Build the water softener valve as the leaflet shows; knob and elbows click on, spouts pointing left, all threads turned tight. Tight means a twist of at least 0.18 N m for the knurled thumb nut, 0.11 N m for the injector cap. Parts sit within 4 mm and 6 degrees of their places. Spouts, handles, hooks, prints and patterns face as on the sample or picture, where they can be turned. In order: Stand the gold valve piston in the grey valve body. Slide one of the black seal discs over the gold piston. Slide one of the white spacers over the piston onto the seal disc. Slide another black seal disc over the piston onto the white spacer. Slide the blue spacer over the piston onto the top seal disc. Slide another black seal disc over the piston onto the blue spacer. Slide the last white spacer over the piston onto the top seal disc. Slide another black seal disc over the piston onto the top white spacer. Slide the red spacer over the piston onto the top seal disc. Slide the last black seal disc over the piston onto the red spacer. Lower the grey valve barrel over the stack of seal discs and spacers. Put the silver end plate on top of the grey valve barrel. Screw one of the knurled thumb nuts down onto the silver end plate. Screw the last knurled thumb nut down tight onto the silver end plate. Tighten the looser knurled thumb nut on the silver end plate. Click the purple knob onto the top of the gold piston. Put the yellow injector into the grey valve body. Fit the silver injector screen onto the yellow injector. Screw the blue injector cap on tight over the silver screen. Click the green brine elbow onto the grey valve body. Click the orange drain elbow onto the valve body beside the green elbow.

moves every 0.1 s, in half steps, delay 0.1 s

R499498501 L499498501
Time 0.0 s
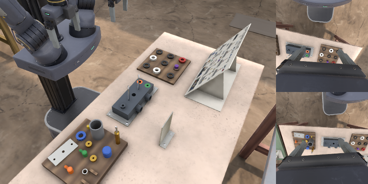C547 R438605415500600500542500591110e365552441 L480622488500600500542500591110e448551559

B503496496
B510484485
L499500499 B518471473
B523461464
B524459462
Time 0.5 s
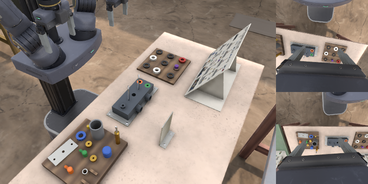C547 R434605403500600500547500588110e362552434 L479622474500600500547500588110e451551549

B522463466
R498498506 B515475476
hold
hold
hold
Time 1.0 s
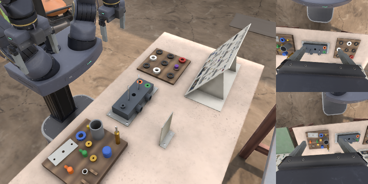C547 R425605384500600500554500584110e355552420 L476622451500600500555500584110e455551526

hold
hold
hold
hold
hold
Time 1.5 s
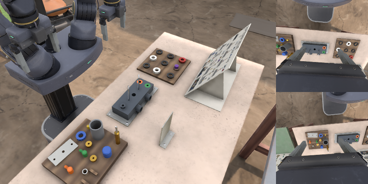C547 R425605384500600500555500584110e356552420 L477622451500600500554500584110e456551525

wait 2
E503499
E521492
E547483
E567475
E569475
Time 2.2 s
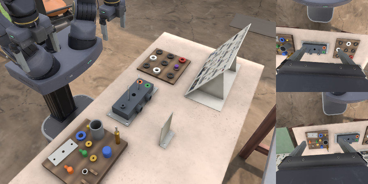C547 R425605384500600500555500584110e356552420 L477622451500600500554500584110e456551525

E549482
hold
hold
hold
hold
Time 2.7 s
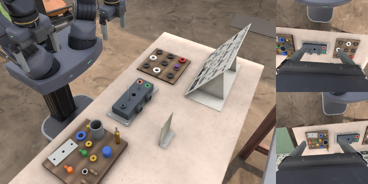C547 R425605384500600500555500584110e356552420 L477622451500600500554500584110e456551525

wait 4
R497496502e500510500 Le498510501
Re502520499 L497496502e498520504
Re502528496 Le498526504
R499498503e504532495 L499496503e497530502
Re504536495 Le497534502
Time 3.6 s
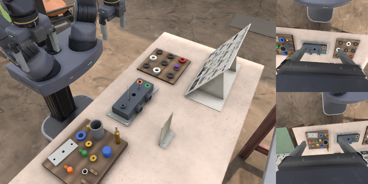C547 R425605384500600500555500584110e356556419 L476621451500600500554500584110e455554526

Re506540494 Le498538501
Re507542493 Le498540501
Re509542492 Le499540498
Re509540492 Le499540498
Re509538492 Le500538496
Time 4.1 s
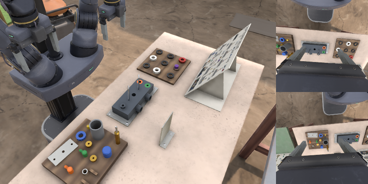C547 R425605384500600500555500584110e358568417 L477621451500600500554500584110e454567526

Re509536492 Le500534496
Re509530492 L498500501e500528496
Re507524493 Le501522497
R499502503
Re503510498 Le499510498
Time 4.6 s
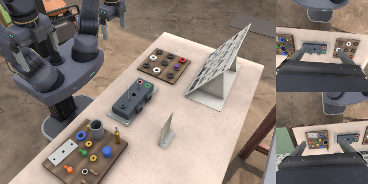C547 R425605384500600500554500584110e360575416 L477621451500600500554500584110e454573525

hold
hold
hold
hold
R505508490 L508504509500514500500
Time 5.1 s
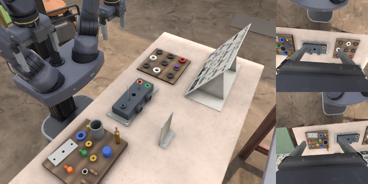C547 R425605384500600500554500584110e360576415 L477621451500600500554500584110e454575525

R514518477 L518506517501532502500
R528534458 L535508528502552503500
R536546446 L544512536505568504500
R542552437 L552514540507576503500
R543554434 L553514542506580501500
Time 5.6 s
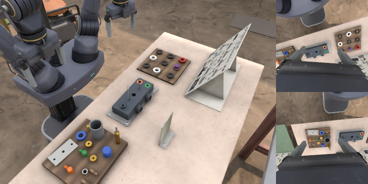C547 R432614374500600501554500584110e366577411 L485624457498600503585500553110e456575527

R543554434 L553512542506582501500
R541552438 L556512542506584501500
R536544446 L555514541507582500500
R530536454 L556514542506584498500
R520526468 L558514541505584497500
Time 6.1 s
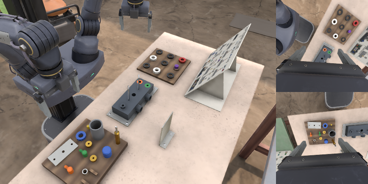C547 R443628357500600501554500584110e378581400 L500628468502600509598500479110e459576529

R511516481 L558514541507584496500
R506506491 L558514541506584494500
R502500499 L557512540504582495500
L558512538504584495500
L557514537503582493500
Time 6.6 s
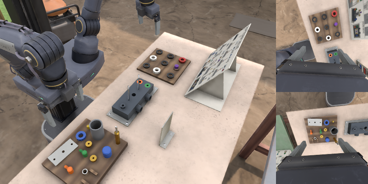C547 R446631353500600500555500584110e382584396 L516632478513599508555500417110e460577534

L557514537502584492500
L553512535500580493500
L546510530501570494500
L538508525501558494500
L528506518500542496500
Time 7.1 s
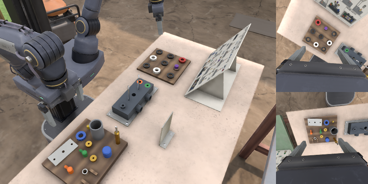C547 R446631353500600500555500584110e382584396 L531636487520598498487500401110e460578539

L519504514498528497500
L507500507499514498500
hold
hold
hold
L498500501
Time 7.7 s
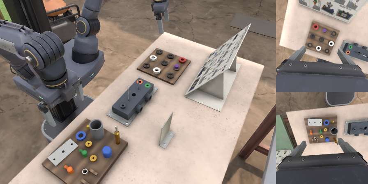C547 R446631353500600500554500584110e382584396 L535636489521597493470500405110e460578541

hold
R497498502 L497500502
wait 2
L498498501
hold
R499500503
R510508505
R526518507
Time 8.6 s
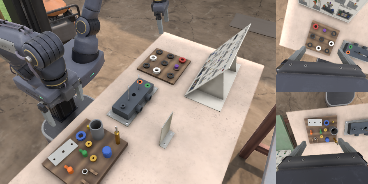C547 R446631353500600500555500584110e382583396 L534636489521597493470500405110e459578541

R550536511
R568550513500498500460
R577558517500498500460e552528473
R579558518499500498460
R579558518499500498460
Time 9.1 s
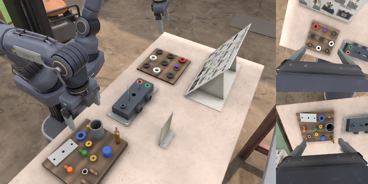C547 R461641356499600500554500584108e391588392 L534636489521597493470500405110e459578541

R576554518499500498460
R565548515500500500460
R553542511500500500463
R530534506
R511526502
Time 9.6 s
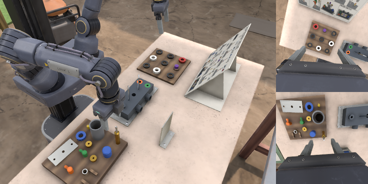C547 R480656360499600500554500584053e407596389 L534636489521597493470500405110e459578541

R501514502
hold
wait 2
R498498501
R498500501
R498516501
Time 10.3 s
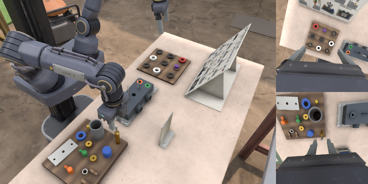C547 R482660360500600500554500584033e408597388 L534636489521597493470500405110e459578541

R498536501
R497554499
R497564499
R498562501
R499556503
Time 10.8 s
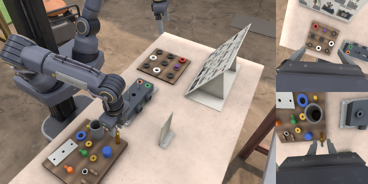C547 R481672360500600500554500584033e409599386 L534636489521597493470500405110e459578541

R498540501
R497526499
R498514501
hold
hold
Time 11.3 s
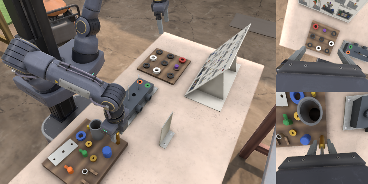C547 R482681360500600500554500584033e410601385 L534636489521597493470500405110e459578541

R498498501499500498475
hold
R497498499500500500500
hold
hold
hold
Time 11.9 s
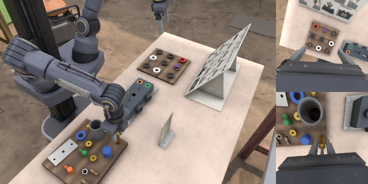C547 R481681360500600500554500584019e410601385 L534636489521597493470500405110e459578541

hold
hold
R498482501
R499464503
R500442504
R503434508
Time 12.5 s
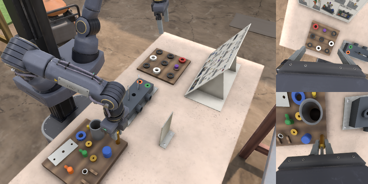C547 R482677360500600500554500584019e409600385 L534636489521597493470500405110e459578541

R511436524e503490512
R522448545e511494514
R535466565
R544480583
R547488591
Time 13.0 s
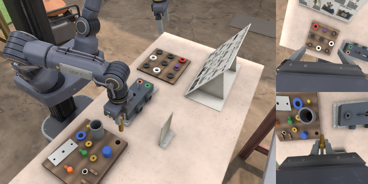C547 R488663371500600500554500584019e413597392 L534636489521597493470500405110e459578541

R546490589
R546488589
R541490593
R527490597
R511490598
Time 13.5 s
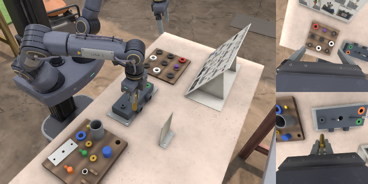C547 R499661394500600500554500584019e421597399 L534636489521597493470500405110e459578541

R492490598
R477496589
R477516567
R482536542
R490538518e505508492
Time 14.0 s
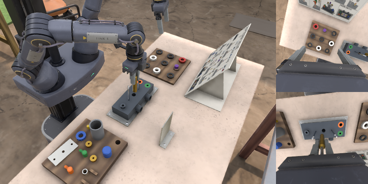C547 R498661418500600499554500584019e421592407 L534636489521597493470500405110e459578541

R496528505
R499514498
hold
hold
hold
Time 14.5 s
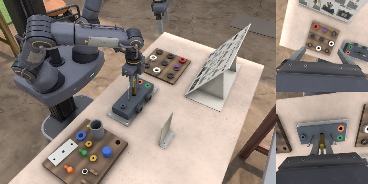C547 R497668420500600500554500584019e422593406 L534636489521597493470500405110e459578541

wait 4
R497504499
R497510499
R497514499
R497516499
R497516499
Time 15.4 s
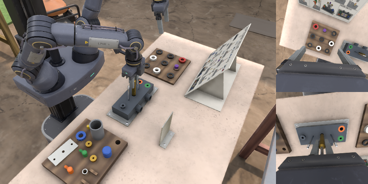C547 R497670420500600500554500584019e422594406 L534636489521597493470500405110e459578541

R497516499
R497516499
R497516499
hold
hold
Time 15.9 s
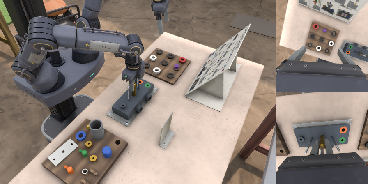C547 R497675420500600500554500584019e423595405 L534636489521597493470500405110e459578541

hold
hold
R497500499500500500510
R497500499500500500509
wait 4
R498496501 L497500499
R498480501 L502510492499502498500
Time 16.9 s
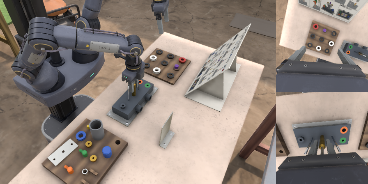C547 R497675420500600500554500584028e423595405 L534637489521597493470500405110e459578541

R498460501 L507526481498506494500
R498442501 L513548468496510491500
R497428499 L517566456494512487460
R493424497 L520576449495512484460
R488426493500498500500 L519582445495514484460
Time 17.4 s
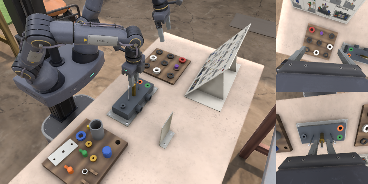C547 R497664420500600500554500584028e421592407 L538646483527596489464500407110e462579539

R479446483501488502500 L519580445493514485460
R469466475503474505520 L520580446492514484462
R461484466504456509500 L522580445492514484500
R456500462504442514500 L518574448491514487500
R447510456503436515500 L515562457492512488500
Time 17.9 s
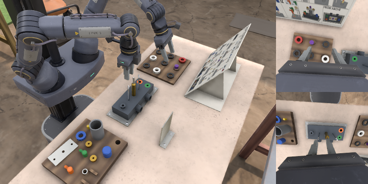C547 R490651413495600501531500595042e415590403 L544671466538590478451500413070e475584530

R441514450501436516500 L513550468493508490500
R438516445499434517500e477506468 L506538480
R440518444498434516500 L502526492499502498500
R439518442495434515500 L499512498
R441516443494434516500
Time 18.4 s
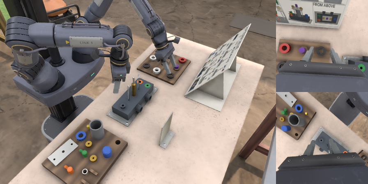C547 R475656399481598494471500596048e407590396 L547683460542587473446500416055e480587525

R443516442493434514500
R443516442492434513500 L498498501
R443516442489434512500
R446514442488436510500
R446514439487434509500
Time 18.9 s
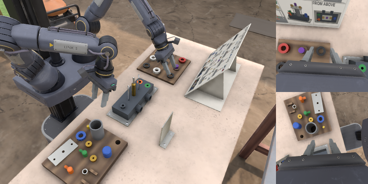C547 R461660385479595475425500566048e397588394 L547683460542587473446500416055e480587525

R449514443485436507500
R450516444484436505500
R454514447486438504500
R462510456487446501500
R472510468488456500500
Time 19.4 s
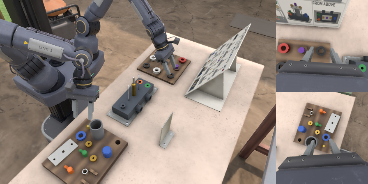C547 R448665369494589455401500512048e379582398 L547683460542587473446500416055e480587525

R484514482494476499500
R490518492
R493512497500500500500
hold
R498500501500500500500
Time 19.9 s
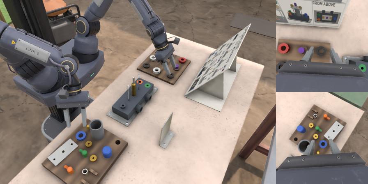C547 R444669364504587450400500491048e372580401 L547683460542587473446500416055e480587525

hold
L498500501
R498498501 L501510502
L504522502
L504530502
L501532502
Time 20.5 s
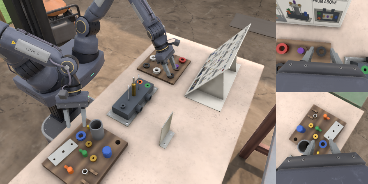C547 R444669364504587450400500491048e372580401 L548687460542587473446500416055e482588523

L498526501
L498520501
hold
hold
L498498501
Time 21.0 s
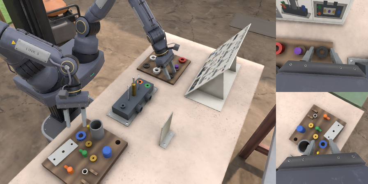C547 R444669364504587450400500491048e372580401 L548691460542587473446500416055e484590521

L498498501499500498473
hold
hold
hold
hold
hold
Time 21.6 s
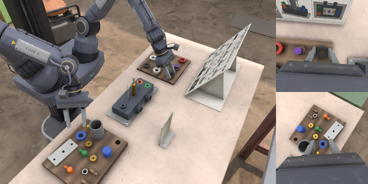C547 R444669364504587450400500491048e372580401 L548691460542586473446500416039e483589521

hold
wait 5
L498480501
L496460498
L485444488
L468440476
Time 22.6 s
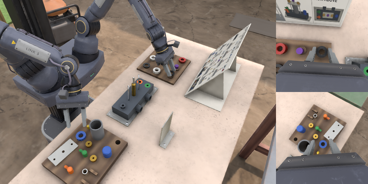C547 R444669364504587450400500491048e372580401 L547686460542586473446500416039e482588523

L448440457
L434446445
L426448438
L424448437
L424448437
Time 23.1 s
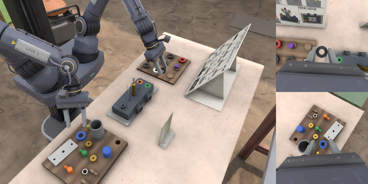C547 R444669364504587450400500491048e372580401 L531671446542586473446500416039e473582522

L424448437
L425448439
L424446437
L425448439
L429452441
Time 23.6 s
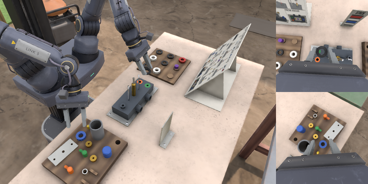C547 R444669364504587450400500491048e372580401 L509655428542586473446500416039e465579515

L442466452
L452480459e484500468
L471502478
L487518494
L498516501
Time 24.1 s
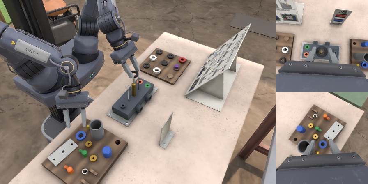C547 R443669364504587450400500491048e372581401 L499652419542586473446500416039e462579509

hold
hold
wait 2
L499510503
L499524503
L498536504
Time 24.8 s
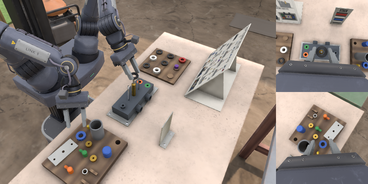C547 R443669364504587450400500491048e372581401 L499655419542586473446500416039e463579508

L498542504
L498536504
L499524503
L498518501
L499518503501498502500
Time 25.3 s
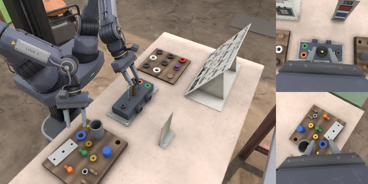C547 R443669364504587450400500491048e372581401 L499664419542586473446500416039e464580505

L499526503
L499538503500500500500
L499554503
L499562503
L499562503
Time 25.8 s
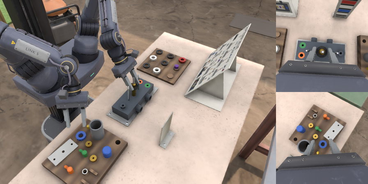C547 R443669364505587450400500491048e372581401 L499672419542586473446500416039e464582502

L499554503
L498544504
L499532503
L499518503
hold
